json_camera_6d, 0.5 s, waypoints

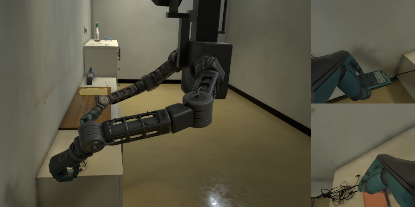R -394 142 1620, 16 61 -78, -91 39 12, 0, tips 15 41 125, 17 50 125, 6 45 63, -10 43 56. L -301 244 966, -4 76 65, 99 -7 14, 25, tips 15 -20 124, 14 -75 125, 6 -45 63, -10 -43 55. Base. Camera 715, 4 -96 -28
{"right": {"position": [-0.394, 0.142, 1.620], "rotation": [-0.371, -0.692, -0.620, -0.915, 0.386, 0.117], "gripper": 0.000, "thumb": [0.015, 0.041, 0.125], "index": [0.017, 0.050, 0.125], "middle": [0.006, 0.045, 0.063], "ring": [-0.010, 0.043, 0.056]}, "left": {"position": [-0.301, 0.244, 0.966], "rotation": [-0.154, -0.650, 0.745, 0.987, -0.071, 0.142], "gripper": 0.025, "thumb": [0.015, -0.020, 0.124], "index": [0.014, -0.075, 0.125], "middle": [0.006, -0.045, 0.063], "ring": [-0.010, -0.043, 0.055]}, "base": [0.000, 0.000, 0.000]}

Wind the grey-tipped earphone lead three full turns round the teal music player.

{"right": {"position": [-0.394, 0.142, 1.620], "rotation": [-0.371, -0.692, -0.619, -0.915, 0.386, 0.117], "gripper": 0.001, "thumb": [0.018, 0.067, 0.114], "index": [0.022, 0.026, 0.113], "middle": [0.006, 0.045, 0.063], "ring": [-0.010, 0.043, 0.056]}, "left": {"position": [-0.300, 0.247, 0.959], "rotation": [-0.154, -0.649, 0.745, 0.987, -0.071, 0.142], "gripper": 0.010, "thumb": [0.017, -0.047, 0.117], "index": [0.018, -0.048, 0.118], "middle": [0.006, -0.044, 0.063], "ring": [-0.010, -0.042, 0.056]}, "base": [0.000, 0.001, 0.000]}
